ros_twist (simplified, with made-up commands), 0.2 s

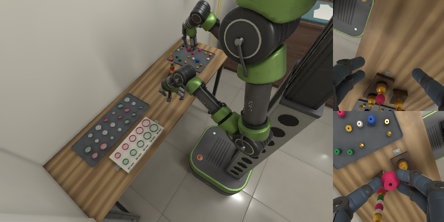R 458 -156 1022, 1 0 -100, -93 36 -1, 21, tips 0 -18 145, 12 20 146, -12 20 147. L 376 144 936, 10 -25 -96, 93 37 0, 71, tips 0 45 145, 12 -43 146, -12 -43 147. Base. Camera 29 603 1629, 38 -42 -82, -82 -57 -8

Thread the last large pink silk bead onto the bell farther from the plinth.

right_twist: {linear: {x: -0.063, y: 0.103, z: 0.070}, angular: {x: 0.01, y: 0.00, z: 0.11}}
right_gripper: {position: 0.006}
right_thumb: {thumb_x: 0.000, thumb_y: 0.000, thumb_z: 0.000}
right_index: {index_x: 0.000, index_y: 0.000, index_z: 0.000}
right_middle: {middle_x: 0.000, middle_y: 0.000, middle_z: 0.000}
left_twist: {linear: {x: 0.000, y: 0.000, z: 0.000}, angular: {x: 0.00, y: 0.00, z: 0.00}}
left_gripper: {position: 0.072}
left_thumb: {thumb_x: 0.000, thumb_y: 0.000, thumb_z: 0.000}
left_index: {index_x: 0.000, index_y: 0.000, index_z: 0.000}
left_middle: {middle_x: 0.000, middle_y: 0.000, middle_z: 0.000}
cmd_vel: {linear: {x: 0.000, y: 0.000}, angular: {z: 0.00}}
